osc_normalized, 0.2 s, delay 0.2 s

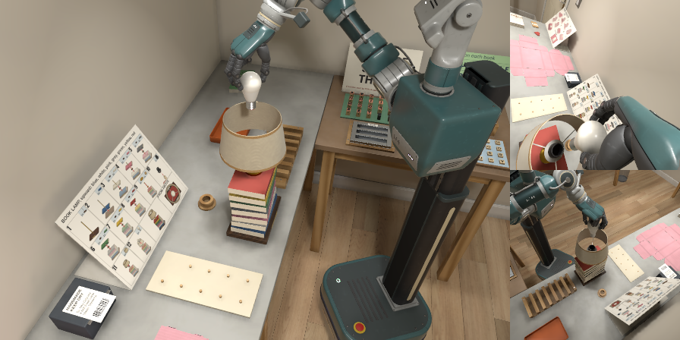R 499 -123 526, -1 0 -100, 98 19 -1, 48, tips 15 15 124, 24 78 125, 6 79 125, -10 43 56, -22 41 51. Base. Camera 690 728 1054, -16 -70 -69, -97 24 -1

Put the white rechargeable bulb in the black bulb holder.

[0.000, 0.000, 0.000, 0.000, 0.000, 0.000, 0.30, 0.000, 0.000, 0.000, 0.000, 0.000, 0.000, 0.000, 0.000, 0.000, 0.000, 0.000, 0.000, 0.000, 0.000, 0.000, 0.000, 0.000, 0.000]
